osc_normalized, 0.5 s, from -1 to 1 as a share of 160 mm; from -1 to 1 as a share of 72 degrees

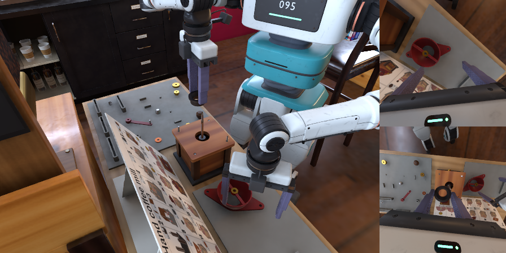R 452 -98 1044, 0 0 -100, 47 88 -1, 54. L 566 162 861, 0 0 -100, -35 94 0, 126. Base. Camera 933 272 1455, -57 -48 -66, -62 78 -3

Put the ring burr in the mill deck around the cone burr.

[0.082, 0.148, -0.498, -0.002, 0.000, 0.030, 0.32, 0.000, 0.000, 0.000, 0.000, 0.000, 0.000, -0.97, 0.000, 0.000, 0.000]
